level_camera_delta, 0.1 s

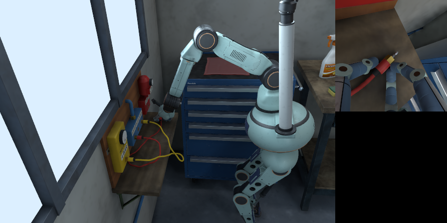R -92 917 1389, -25 78 58, 89 -6 46, 16, tips 0 -34 147, 8 3 148, -5 3 148. Camera 1753, -4 53 85, 100 7 0

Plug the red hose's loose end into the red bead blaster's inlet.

R501504501500500499511t500529487i465482468m533481468
